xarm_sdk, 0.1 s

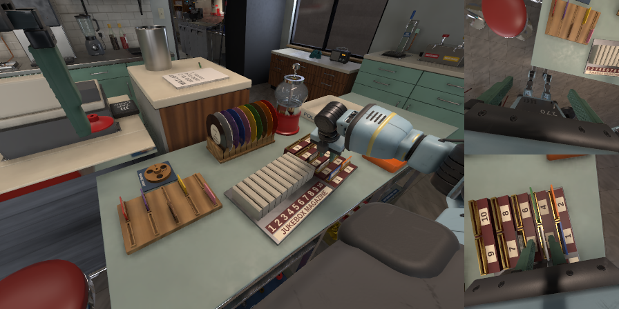R 451 -658 90, 5 -41 -91, -99 -14 1, 28. L 362 48 466, 0 0 -100, 0 -100 0, 110. Base. Head -32 38. Camera 150 -46 554, 67 -42 -62, -53 -85 0
right.set_servo_cartesian([451.0, -657.7, 89.9, 179.6, -24.1, -82.0])
right.set_gripper_position(216)
left.set_servo_cartesian([361.8, 48.2, 465.7, -180.0, -0.2, 0.0])
left.set_gripper_position(850)
base.move(0.0, 0.0, 0.0)
head.move(-32.1, 38.2)

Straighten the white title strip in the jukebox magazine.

right.set_servo_cartesian([451.0, -657.7, 85.9, 179.7, -24.2, -82.1])
left.set_servo_cartesian([362.1, 48.3, 465.5, -180.0, -0.2, 0.0])
base.move(0.1, 0.0, 0.0)
